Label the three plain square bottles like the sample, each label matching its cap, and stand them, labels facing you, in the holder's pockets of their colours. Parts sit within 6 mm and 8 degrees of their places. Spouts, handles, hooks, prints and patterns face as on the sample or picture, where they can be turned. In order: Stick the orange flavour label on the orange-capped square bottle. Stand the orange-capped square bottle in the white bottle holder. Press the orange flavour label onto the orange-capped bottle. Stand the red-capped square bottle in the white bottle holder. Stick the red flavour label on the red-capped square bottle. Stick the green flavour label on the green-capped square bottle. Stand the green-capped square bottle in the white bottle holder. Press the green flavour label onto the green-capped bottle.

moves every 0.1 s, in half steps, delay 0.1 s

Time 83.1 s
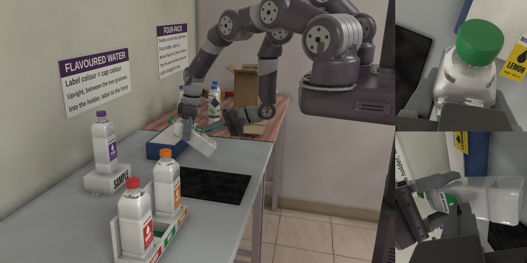C519 R506601556408536512536593498005e569511546 L490606559488599505513496599059e530505514

hold
hold
hold
hold
hold
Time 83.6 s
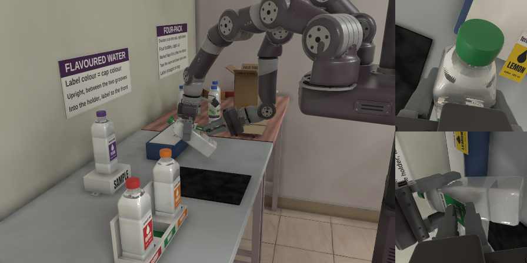C519 R506600556408536512536593498015e569511546 L490606559488599505513496599059e530505514

L504492497500500500492
hold
R504498497500500500494
hold
R501498498500500500497
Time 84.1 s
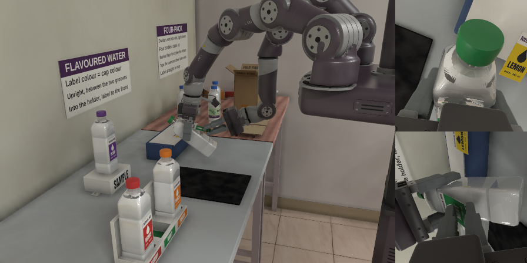C519 R506601556408536512536593498007e569511546 L490606559487599505513497599059e530505514

hold
hold
hold
hold
hold
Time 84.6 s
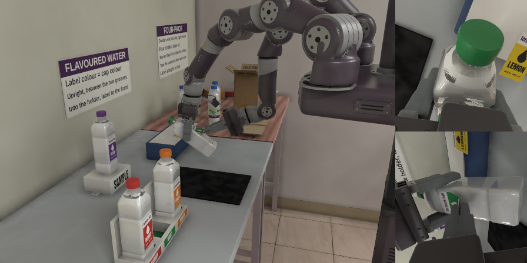C519 R506601556408536512536593498000e569511546 L490606559487599505513497599058e530505514

hold
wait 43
R503500499501500507500
R504502500503500513500
R503506499503500513500
R498512499
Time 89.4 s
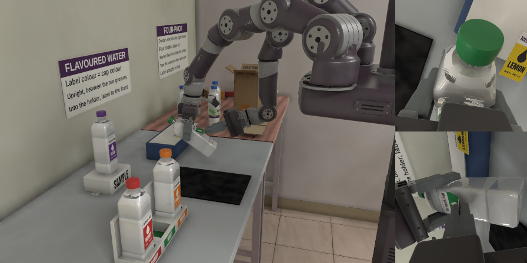C519 R506601556406531512531595499000e569516547 L490606559487599505513497599058e530505514

R498512499500500504500
R499508497
R501504498
R503500499500500500507
hold
